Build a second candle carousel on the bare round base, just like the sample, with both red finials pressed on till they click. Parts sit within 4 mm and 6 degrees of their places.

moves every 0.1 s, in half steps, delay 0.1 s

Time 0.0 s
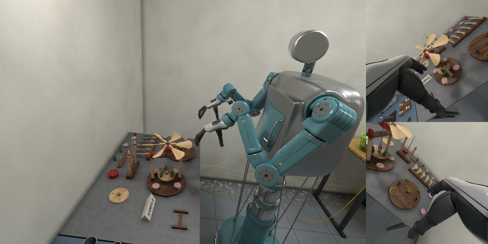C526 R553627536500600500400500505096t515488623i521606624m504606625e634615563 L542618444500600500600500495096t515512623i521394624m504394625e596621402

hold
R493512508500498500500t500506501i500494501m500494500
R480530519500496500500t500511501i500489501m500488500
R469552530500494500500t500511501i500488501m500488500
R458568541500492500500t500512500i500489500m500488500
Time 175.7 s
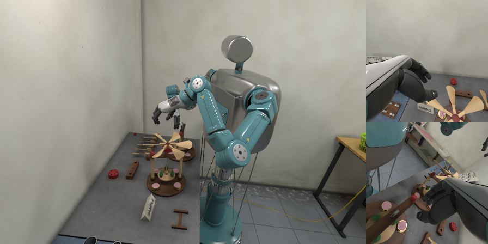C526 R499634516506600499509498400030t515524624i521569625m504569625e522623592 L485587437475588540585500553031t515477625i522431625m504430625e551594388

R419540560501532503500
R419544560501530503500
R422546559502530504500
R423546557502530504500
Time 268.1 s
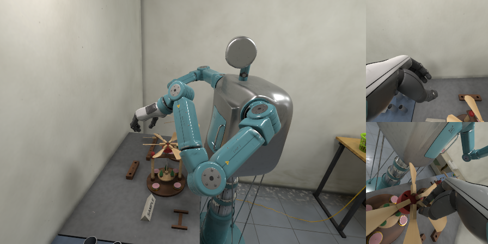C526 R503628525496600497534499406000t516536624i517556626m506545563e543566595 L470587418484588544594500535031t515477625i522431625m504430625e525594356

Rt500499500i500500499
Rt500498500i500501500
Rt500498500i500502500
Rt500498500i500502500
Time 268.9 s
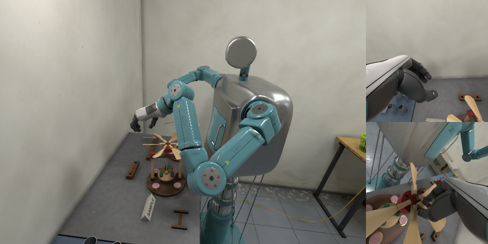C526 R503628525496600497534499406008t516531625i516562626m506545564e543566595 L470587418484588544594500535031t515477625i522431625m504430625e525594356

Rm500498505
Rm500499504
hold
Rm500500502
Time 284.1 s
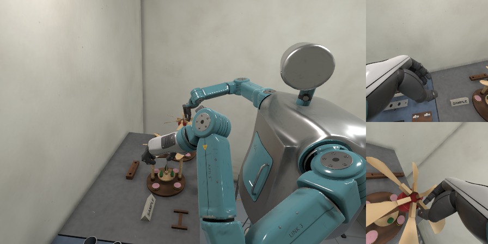C526 R518629532509599505460499592008t515530625i515563626m506544572e593568528 L491587369493588546599500516031t515477625i522431625m504430625e533594298

hold
R501492498m500500501
R501480498
R500470500
R500464500
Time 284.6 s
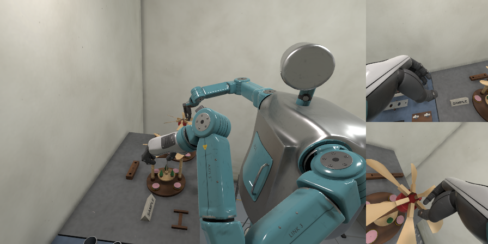C526 R518626531509599505460499592008t515530625i515563626m506544574e594568528 L491587369493588546599500516031t515477625i522431625m504430625e533594298

R500472500
R500486500
hold
hold
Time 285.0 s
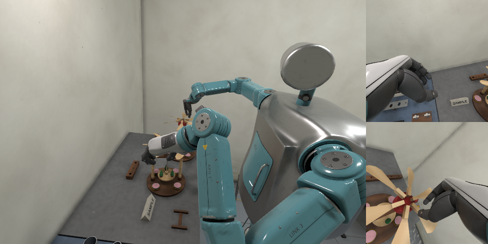C526 R518621531509599505460499592008t515530625i515563626m506544574e594567528 L491587369493588546599500516031t515477625i522431625m504430625e533594298

hold
R516494512t500496500i500504500
R535486527t500490500i500510500
R553476540t500485500i500515500
R565472547t500483500i500517500
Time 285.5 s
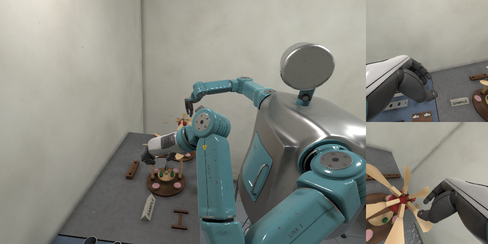C526 R522620534509599505460499592014t515526625i515567626m506544574e598566528 L491587369493588546599500516031t515477625i522431625m504430625e533594298

R571470553t500483500i500517500e583492497
R573468554t500482499i500517499e581496491
R573470554t500482499i500517499e577500487
R570470552t500483498i500516498
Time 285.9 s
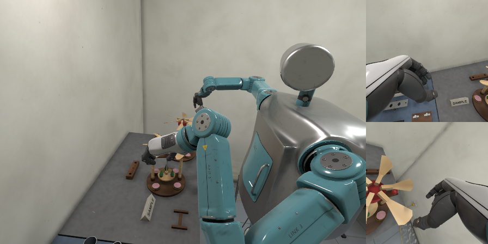C526 R536613545509599505460499592047t515505625i515590626m506544574e616564527 L491587369493588546599500516031t515477625i522431625m504430625e532594298

R560476544
R546480533
R526490519
hold
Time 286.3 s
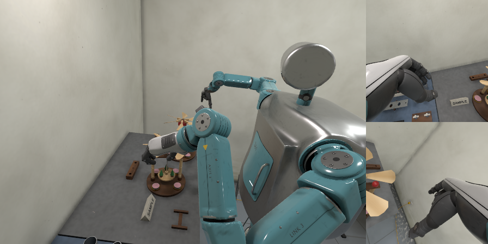C526 R550608555509600505460499592071t515489623i515606624m506544574e629564524 L491587369493588546599500516031t515477625i522431625m504430625e533594298

hold
R498500499
hold
hold
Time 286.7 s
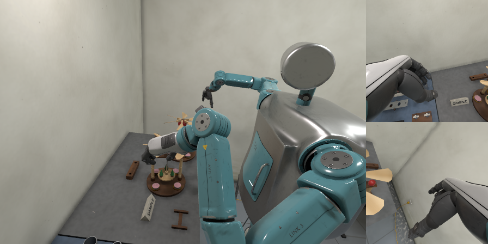C526 R550608555509599505460499592071t515488623i515606624m506544574e629564524 L491587369493588546599500516031t515477625i522431625m504430625e533594298

hold
hold
hold
hold
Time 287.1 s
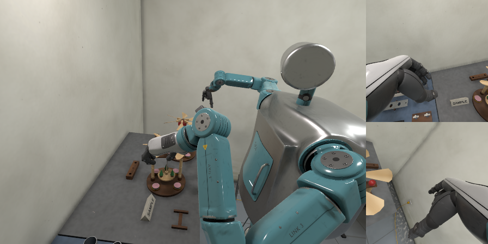C526 R550608555509599505460499592071t515488623i515606624m506544574e629564524 L491587369493588546599500516031t515477625i522431625m504430625e533593298

hold
hold
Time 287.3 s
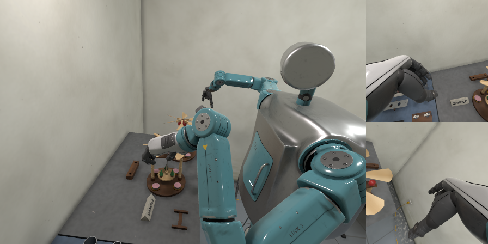C526 R550608555509599505460499592071t515488623i515606624m506544574e629564524 L491587369493588546599500516031t515477625i522431625m504430625e533593298

hold
hold
hold
hold
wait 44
done
